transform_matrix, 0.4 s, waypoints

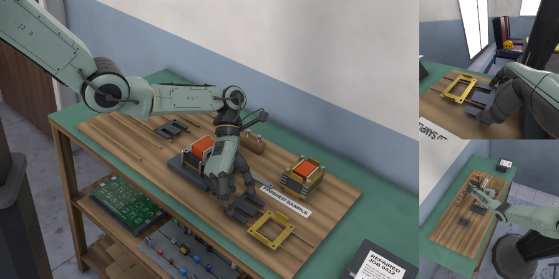R 49 -573 36, -42 -39 -82, -68 73 -1, 51, tips 20 8 149, 20 104 150, 8 52 90, -13 48 80. Base. Camera -632 -324 744, 79 -18 -59, -16 -98 9
matrix: -0.604 -0.679 -0.417 0.049 -0.554 0.734 -0.393 -0.573 0.573 -0.006 -0.819 0.036; gripper: 0.051; thumb: 0.020 0.008 0.149; index: 0.020 0.104 0.150; middle: 0.008 0.052 0.090; ring: -0.013 0.048 0.080
base: 0.000 0.000 0.000

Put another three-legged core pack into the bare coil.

matrix: -0.606 -0.680 -0.413 0.049 -0.557 0.733 -0.391 -0.574 0.569 -0.007 -0.823 0.032; gripper: 0.043; thumb: 0.019 0.014 0.149; index: 0.019 0.098 0.150
